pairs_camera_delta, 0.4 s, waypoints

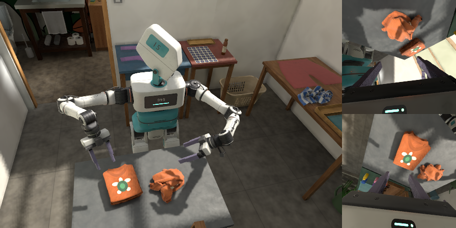R -329 247 1168, 21 89 39, 78 -40 49, 70. L 71 216 1293, -81 37 46, -23 51 -83, 128. Base. Camera 2069, 6 -73 -68

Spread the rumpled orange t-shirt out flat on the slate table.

R: position x=+0 y=+0 z=+0 rotation rx=+0.0 ry=+0.0 rz=-0.1 | L: position x=-96 y=+19 z=+6 rotation rx=+12.9 ry=+10.4 rz=-18.8 | base forward=+0 left=+0 turn_left=+0.0
